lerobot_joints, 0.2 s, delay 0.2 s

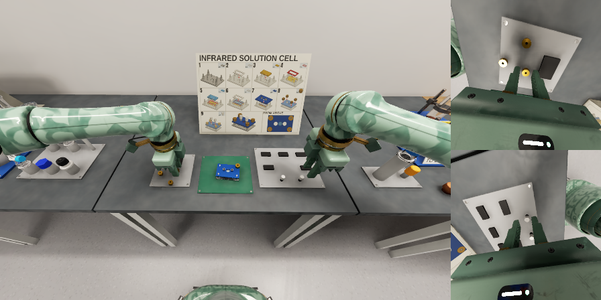R joints 85 56 -74 118 120 -117 9, 460 -251 68, 1 0 -100, -100 0 -1, 24. L joints 100 40 -99 108 112 -95 7, 488 166 25, 1 -1 -100, 100 -1 1, 25. Torso joints 230. Base. Head 1 49. Camera 192 1 461, 66 1 -75, 1 -100 0
{"right_j1.pos": 84.7, "right_j2.pos": 56.2, "right_j3.pos": -74.1, "right_j4.pos": 118.1, "right_j5.pos": 120.0, "right_j6.pos": -116.9, "right_j7.pos": 9.1, "right_grip.pos": 22, "left_j1.pos": 99.5, "left_j2.pos": 40.3, "left_j3.pos": -99.5, "left_j4.pos": 108.1, "left_j5.pos": 112.1, "left_j6.pos": -94.5, "left_j7.pos": 6.5, "left_grip.pos": 23, "t1.pos": 230.3, "forward.pos": 0.0, "left.pos": 0.0, "turn_left.pos": 0.0, "pan.pos": 0.5, "tilt.pos": 48.8}

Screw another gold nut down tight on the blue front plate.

{"right_j1.pos": 84.7, "right_j2.pos": 56.2, "right_j3.pos": -74.1, "right_j4.pos": 118.1, "right_j5.pos": 120.0, "right_j6.pos": -116.9, "right_j7.pos": 9.1, "right_grip.pos": 22, "left_j1.pos": 99.6, "left_j2.pos": 40.2, "left_j3.pos": -99.5, "left_j4.pos": 108.1, "left_j5.pos": 112.2, "left_j6.pos": -94.6, "left_j7.pos": 6.6, "left_grip.pos": 8, "t1.pos": 230.3, "forward.pos": 0.2, "left.pos": 0.2, "turn_left.pos": 0.0, "pan.pos": 0.5, "tilt.pos": 48.7}
